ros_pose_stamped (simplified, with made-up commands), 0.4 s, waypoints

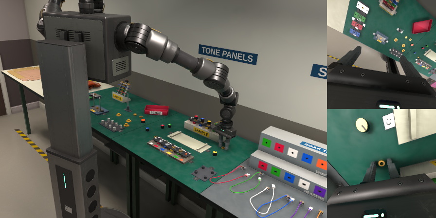R 444 -573 17, -1 0 -100, 37 93 0, 32. L 565 386 521, 0 0 -100, 0 -100 0, 110. Base. Camera -902 -885 778, 82 43 -38, 47 -88 3
right_pose: {position: {x: 0.4439, y: -0.5735, z: 0.0167}, orientation: {x: -0.187, y: -0.982, z: 0.001, w: 0.003}}
right_gripper: {position: 0.0318}
left_pose: {position: {x: 0.5646, y: 0.3862, z: 0.5207}, orientation: {x: 1.000, y: 0.000, z: 0.000, w: 0.000}}
left_gripper: {position: 0.1100}
base: {forward: 0.0000, left: 0.0000, turn_left: 0.000}

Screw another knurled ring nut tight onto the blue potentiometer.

right_pose: {position: {x: 0.4441, y: -0.5729, z: 0.0144}, orientation: {x: -0.187, y: -0.982, z: 0.001, w: 0.003}}
right_gripper: {position: 0.0000}
left_pose: {position: {x: 0.5641, y: 0.3862, z: 0.5209}, orientation: {x: 1.000, y: 0.000, z: 0.000, w: 0.000}}
base: {forward: -0.0001, left: 0.0000, turn_left: 0.000}
